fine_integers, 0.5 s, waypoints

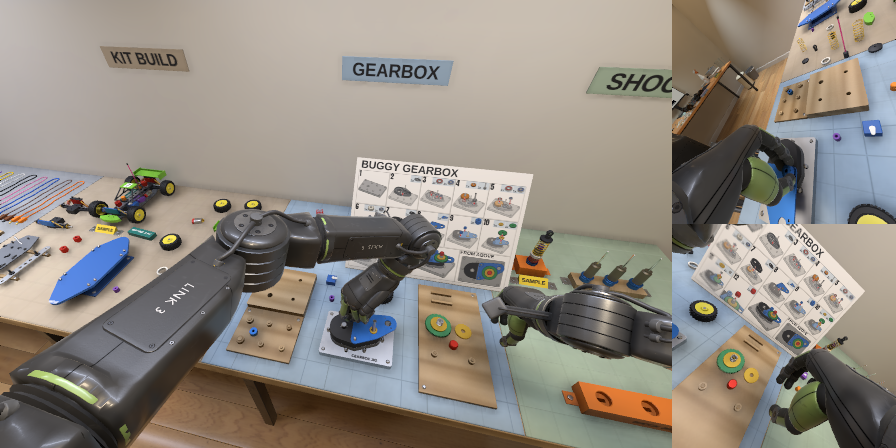R 455 -234 114, -1 -1 -100, 100 0 -1, 30, tips 15 25 124, 24 69 126, 6 69 125, -10 40 66, -21 39 59. L 468 40 67, 1 -2 -100, 58 -81 2, 9, tips 15 -35 123, 23 -58 124, 6 -59 125, -10 -41 60, -21 -40 55. Base. Camera 106 14 626, 74 16 -65, 21 -98 0
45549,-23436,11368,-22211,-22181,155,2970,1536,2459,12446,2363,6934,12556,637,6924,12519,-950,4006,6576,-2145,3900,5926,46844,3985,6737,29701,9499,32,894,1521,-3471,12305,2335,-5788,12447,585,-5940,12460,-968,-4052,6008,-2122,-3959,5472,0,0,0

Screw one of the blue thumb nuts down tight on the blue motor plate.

45576,-23413,11370,-22218,-22177,161,3007,1569,2430,12425,2366,6928,12557,654,6905,12564,-956,4025,6544,-2116,3914,5888,46746,4057,6729,30309,-7461,27,0,1624,-4727,11904,2234,-5311,12269,587,-5238,12160,-1012,-4189,5650,-2110,-4081,5234,2,3,-1
